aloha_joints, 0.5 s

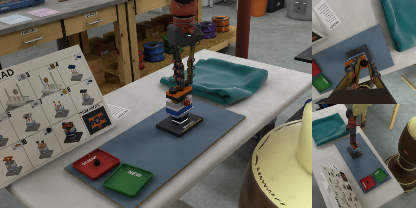R joints 33 24 33 81 0 41 -5, 550 -329 164, 1 0 -100, -46 -89 0, 23. Torso joints 248. Camera 4 551 631, 53 -70 -47, -81 -58 -6
[0.569, 0.427, 0.574, 1.420, 0.007, 0.708, -0.092, 0.17, 0.248]

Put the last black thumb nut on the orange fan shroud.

[0.570, 0.425, 0.574, 1.425, 0.009, 0.706, 1.105, 0.13, 0.248]
